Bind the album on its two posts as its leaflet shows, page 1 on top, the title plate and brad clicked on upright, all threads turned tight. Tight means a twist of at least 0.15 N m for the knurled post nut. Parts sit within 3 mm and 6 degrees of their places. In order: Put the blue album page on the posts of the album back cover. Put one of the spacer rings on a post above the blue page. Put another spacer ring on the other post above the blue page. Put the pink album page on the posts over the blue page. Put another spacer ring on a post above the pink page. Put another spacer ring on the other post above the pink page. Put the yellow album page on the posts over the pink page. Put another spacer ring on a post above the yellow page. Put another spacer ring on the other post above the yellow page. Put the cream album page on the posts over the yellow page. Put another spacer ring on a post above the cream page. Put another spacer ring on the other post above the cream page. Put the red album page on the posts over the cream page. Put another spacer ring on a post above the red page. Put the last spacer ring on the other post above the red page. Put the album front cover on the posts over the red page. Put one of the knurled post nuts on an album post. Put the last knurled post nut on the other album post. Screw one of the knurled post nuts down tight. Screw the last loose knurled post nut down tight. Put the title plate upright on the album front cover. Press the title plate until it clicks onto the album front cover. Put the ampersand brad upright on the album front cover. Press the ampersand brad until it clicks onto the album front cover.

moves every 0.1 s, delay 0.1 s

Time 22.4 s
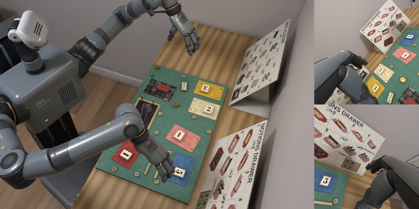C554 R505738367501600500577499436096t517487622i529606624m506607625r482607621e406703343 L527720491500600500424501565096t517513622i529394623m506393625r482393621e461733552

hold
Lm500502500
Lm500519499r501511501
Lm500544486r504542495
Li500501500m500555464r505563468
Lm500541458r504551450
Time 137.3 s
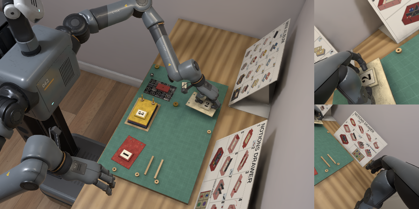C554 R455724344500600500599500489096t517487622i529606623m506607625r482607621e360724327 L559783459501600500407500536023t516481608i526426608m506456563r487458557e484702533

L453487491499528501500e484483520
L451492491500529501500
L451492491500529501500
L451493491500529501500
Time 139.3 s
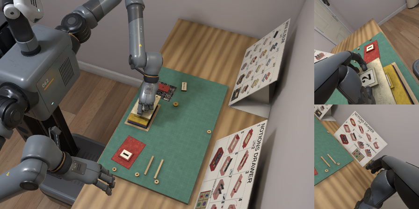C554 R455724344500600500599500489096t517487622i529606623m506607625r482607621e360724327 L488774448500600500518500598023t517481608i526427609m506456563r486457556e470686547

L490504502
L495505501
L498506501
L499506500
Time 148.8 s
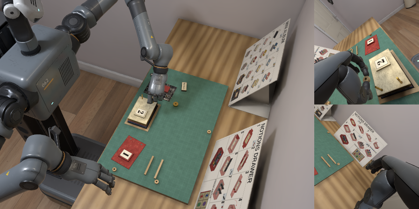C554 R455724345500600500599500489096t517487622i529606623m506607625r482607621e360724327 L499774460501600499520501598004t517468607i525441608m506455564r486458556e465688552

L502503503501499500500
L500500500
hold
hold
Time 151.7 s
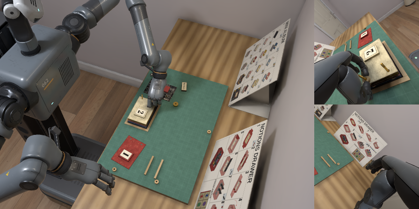C554 R455724345500600500599500489096t517487622i529606623m506607625r482607621e360724327 L498786463500600500519500598004t517469607i525441608m506455564r486458556e467691551

Lt500503500i500497500
Lt500506501i501493500m500500502r500501502
Lt501504500i501492501m500501505r500501505
Lt501501500i501492501m500500506r500501505
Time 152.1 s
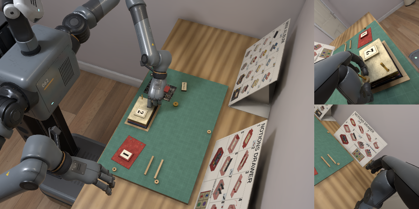C554 R455724345500600500599500489096t517487622i529606623m506607625r482607621e360724327 L498786463500600500519500598010t517473607i525438608m506455564r487458557e467691551

Lt500499500i500494502m500500506r500501506
L500498500m500500506r500501505
L500489500r500501504
L502479499i500499501
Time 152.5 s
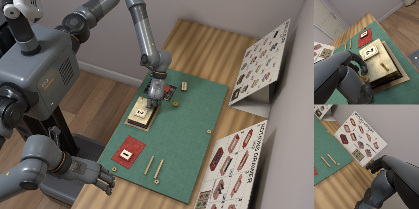C554 R455724345500600500599500489096t517487622i529606623m506607625r482607621e360724327 L498786463500600500519500598014t517474607i526431609m506456572r487460564e467691551

L508474495500497500500i500503500m500500501r500500501
L516475490500492500500
L530488484500488500500m500500501
L540502479500485500500e522503481
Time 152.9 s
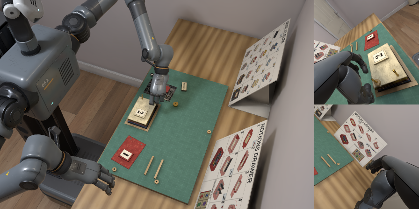C554 R455724345500600500599500489096t517487622i529606623m506607625r482607621e360724327 L502776461501600500514500599013t517474607i526432609m506456574r487460566e465688552

L544508476500483500500e526504475
L545509476500483500500e525505474
L544509477500483499500e524507472
L544509477499483499500e522507471
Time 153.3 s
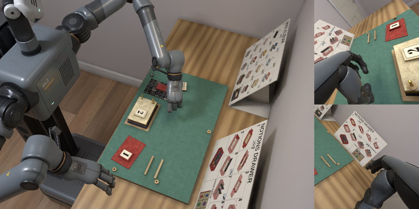C554 R455724344500600500599500489096t517487622i529606623m506607625r482607621e360724327 L520778451499600501490499599013t517474607i526433609m506456575r487460566e476690542

L544508477499483499500e521506468
L544508477500483499500
L545509476500483499500
L544509476500483499500
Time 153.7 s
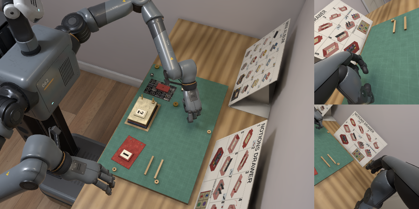C554 R455724345500600500599500489096t517487622i529606623m506607625r482607621e360724327 L540782441499600500464499593013t517474607i526433609m506456575r487460566e485693528

L542509478500484499500e513509462
L538509481500485498500e511511464
L528511486500489498500e507513473
L516515493500493499500e504512482
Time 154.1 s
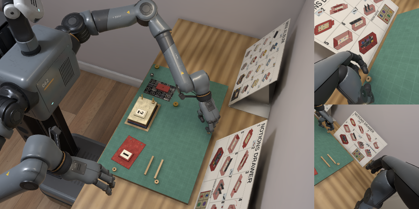C554 R455724344500600500599500489096t517487622i529606623m506607625r482607621e360724327 L558785431499600500443499582013t517474607i526433609m506456575r487460566e492698512

L507511498
L502504500
hold
hold
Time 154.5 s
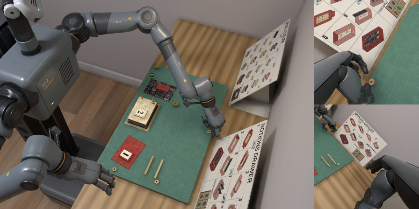C554 R455724345500600500599500489096t517487622i529606623m506607625r482607621e360724327 L562789429500600500438500578013t517474607i526433609m506456575r487460566e493702507

L500504500
L499508500
L499511500500499500500
L499510500
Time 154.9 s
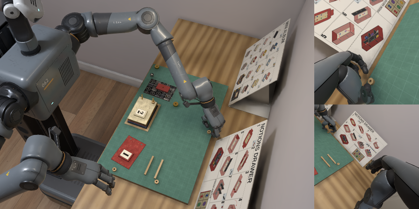C554 R455724345500600500599500489096t517487622i529606623m506607625r482607621e360724327 L562791429500600500438500578013t517474607i526433609m506456575r487460566e493703507

L499509500
L500507500
hold
hold
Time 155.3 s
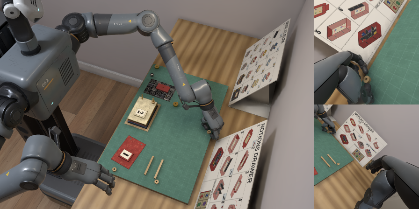C554 R455724345500600500599500489096t517487622i529606623m506607625r482607621e360724327 L562795429500600500437500578013t517474607i526433609m506456575r487460566e493705506

Lt500499500i500503500
Lt500496500i499505500
hold
Lt500497500i499505500
Lt500498500i499505500
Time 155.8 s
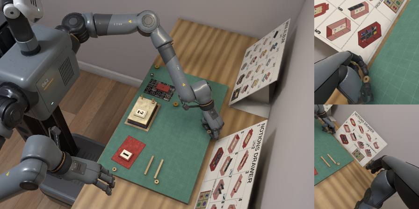C554 R455724344500600500599500489096t517487622i529606623m506607625r482607621e360724327 L562795429500600500437500578008t517471607i525437609m506456575r487460566e493705506

Lt500498500i499505500
Lt500502500i500501500
Lt501499499i500502498m500500498r500500499
Lt501497498i500503497m500500497r500500497
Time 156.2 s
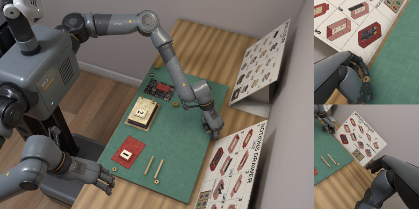C554 R455724344500600500599500489096t517487622i529606623m506607625r482607621e360724327 L562795429500600500437500578005t517470608i525441609m506456575r487460566e493705506

Li500503498m500500497
Lt501495499i500504499m500500497r500500497
Lt500496499m500500497r500500497
Lm500500497r500500497
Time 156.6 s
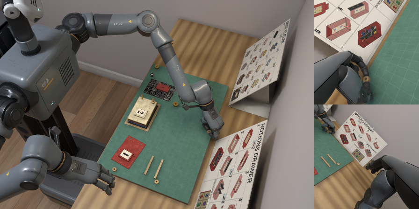C554 R455724345500600500599500489096t517487622i529606623m506607625r482607621e360724327 L562795429500600500437500578005t518470607i525441608m506456571r487460563e493705506

L500499500m500500497r500500497
L499490501500502500500t501496499i500504498m500500497r500500497
L496480502500506500500m500500497
L484476507500513500500t501498500i500503499m500500497r500499499
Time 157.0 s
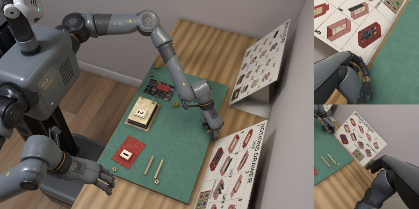C554 R455724345500600500599500489096t517487622i529606623m506607625r482607621e360724327 L561795429500600500438500578004t517469607i525442609m506456568r487460560e493704507

L471479514500520500500m500500499r500498500
L463484519500525500500m500500502r500499502
L458489521500528501500t501497499e489496534
L456492521500528501500i500504498r500500501
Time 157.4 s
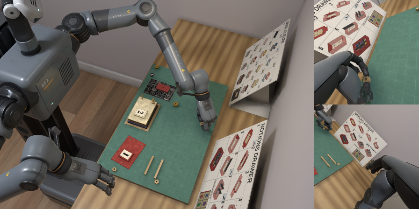C554 R455724344500600500599500489096t517487622i529606623m506607625r482607621e360724327 L551785434501600500462500593005t517470608i525442609m506456566r487458559e490700520

L455492520500528501500t501496499m500500499
L455492521501528501500r500500499
L455492522501528501500t501495498i500505497m500500498r500499498
L455492522500528502500m500499498r500499498e488496519
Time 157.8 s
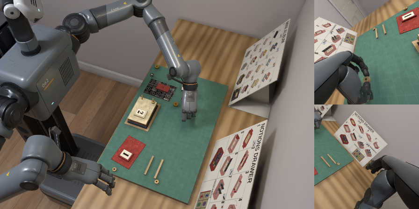C554 R455724344500600500599500489096t517487622i529606623m506607625r482607621e360724327 L531781443501600500503500600004t517470607i525442609m506456567r487458560e484699533

L455492521500528502500m500499498r500499498e488495517
L455491520501528501500e488495516
L455492521501528501500e489493513
L456492522501528501500
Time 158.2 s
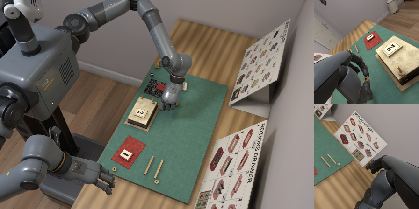C554 R455724345500600500599500489096t517487622i529606623m506607625r482607621e360724327 L511777453501600500544500590004t517469607i525442609m506455564r486457557e478697541

L456491521501528501500
L457492520501526502500
L461495518501524502500
L472502514500518501500
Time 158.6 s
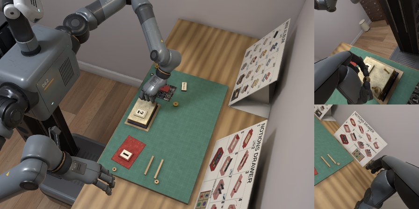C554 R455724345500600500599500489096t517487622i529606623m506607625r482607621e360724327 L492773462501600500577499564004t517469607i525442609m506455564r486457557e472694547

L483509508500512501500
L492508504t501497499i500504498
Lt501498500i500503499m500501501
Lm500501502r500501502
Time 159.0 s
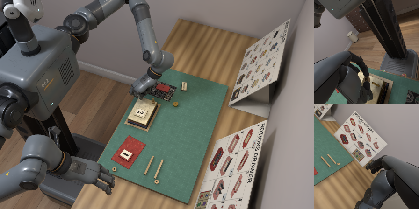C554 R455724345500600500599500489096t517487622i529606623m506607625r482607621e360724327 L484775466500600499588500548004t517469607i525442609m506455564r486457557e471694548

Lt500498500m500501503r500501503
Lm500500503r500501503
L502501503499500500500
L503502506498500500500
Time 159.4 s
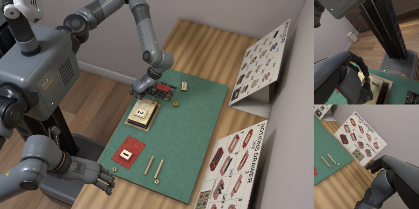C554 R455724345500600500599500489096t517487622i529606623m506607625r482607621e360724327 L484775466500600500588500548005t517470608i525442609m506456567r487458560e471694548

L502503506498500501500
L500504504498500501500
L500506502
L500506500
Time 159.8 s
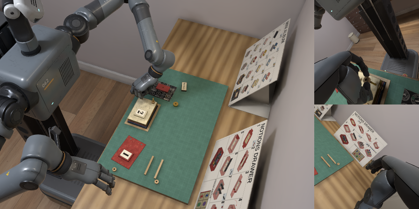C554 R455724345500600500599500489096t517487622i529606623m506607625r482607621e360724327 L484777468499600497588503548005t517470608i525442609m506456568r487458560e470694550

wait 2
L500500500
hold
L500501500
L500506500
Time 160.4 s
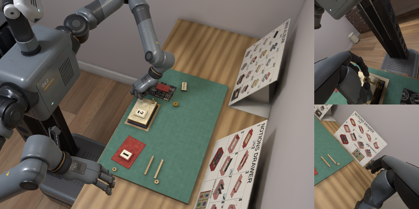C554 R455724345500600500599500489096t517487622i529606623m506607625r482607621e360724327 L484778468499600496588503548005t517470608i525442609m506456568r487458560e470695549

L500511500e504500496
L500514501e505502495
L500514500
L499512500
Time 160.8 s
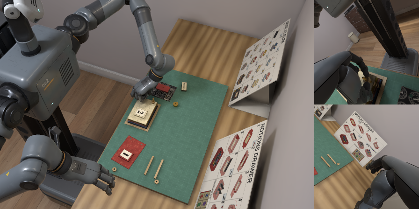C554 R455724345500600500599500489096t517487622i529606623m506607625r482607621e360724327 L485783468499600496587503548005t517470608i525442609m506456568r487458560e472696548

L500508501
L500504501
hold
hold
